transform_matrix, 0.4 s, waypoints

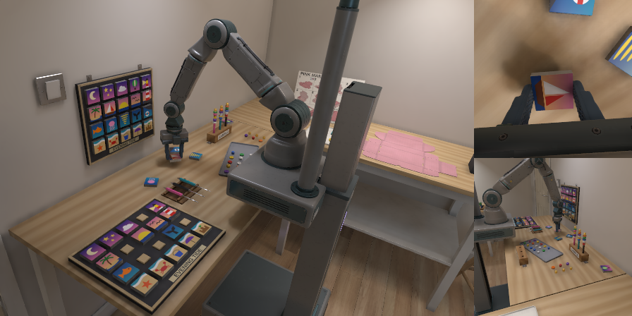R 539 41 841, 1 0 -100, -59 -81 0, 49. Base. Camera -259 1006 1536, 40 -78 -48, -86 -50 9
matrix: 0.807 -0.590 0.007 0.539 -0.590 -0.807 0.000 0.041 0.006 -0.004 -1.000 0.841; gripper: 0.049
base: 0.000 0.000 0.000

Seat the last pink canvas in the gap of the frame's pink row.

matrix: 0.952 -0.306 0.000 0.505 -0.306 -0.952 0.005 0.114 -0.001 -0.005 -1.000 0.891; gripper: 0.043
base: 0.001 0.000 0.000
